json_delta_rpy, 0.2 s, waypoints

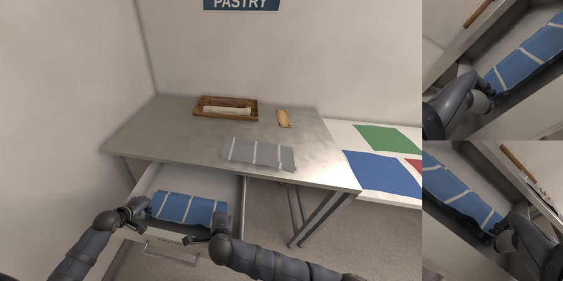R 409 48 755, 11 1 -99, 99 11 11, 0, tips 16 37 125, 23 52 126, 4 52 126, -13 47 122, -28 49 109. L 409 349 755, 11 0 -99, -99 8 -11, 0, tips 15 -35 125, 20 -50 125, 3 -49 126, -12 -47 122, -28 -88 110. Base. Head 11 40. Camera 133 17 1450, 75 15 -64, 20 -98 0

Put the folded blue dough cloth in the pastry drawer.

{"right": {"position": {"x": -1.0, "y": -0.1, "z": -3.1}, "rotation": {"roll": 0.0, "pitch": 0.2, "yaw": 0.0}, "thumb": {"thumb_x": 3.4, "thumb_y": 33.8, "thumb_z": -15.5}, "index": {"index_x": -4.1, "index_y": -20.2, "index_z": -9.1}, "middle": {"middle_x": 0.9, "middle_y": -10.0, "middle_z": -5.1}, "little": {"little_x": 0.1, "little_y": 0.0, "little_z": 0.0}}, "left": {"position": {"x": -1.2, "y": 0.8, "z": -3.2}, "rotation": {"roll": -0.1, "pitch": 0.5, "yaw": 0.0}, "thumb": {"thumb_x": 4.2, "thumb_y": -32.4, "thumb_z": -14.7}, "index": {"index_x": -1.0, "index_y": 17.5, "index_z": -7.7}, "middle": {"middle_x": 1.7, "middle_y": 9.5, "middle_z": -4.5}, "little": {"little_x": 0.0, "little_y": -1.0, "little_z": 0.0}}, "head": {"pan": -0.1, "tilt": 0.0}}
